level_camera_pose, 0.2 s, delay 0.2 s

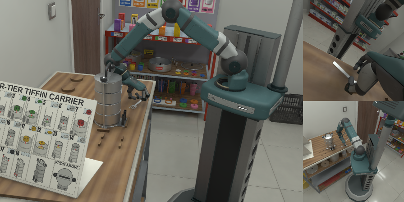R -19 694 1386, 10 99 9, 95 -6 -32, 14, tips 17 26 106, 17 67 108, 7 44 74. Base. Camera 1620, 3 45 90, 100 -6 0
R495673597510599509595494468014t500500500i500500500m500500500 B500500500

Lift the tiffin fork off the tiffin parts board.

R495679596510599509595493468015t499500500
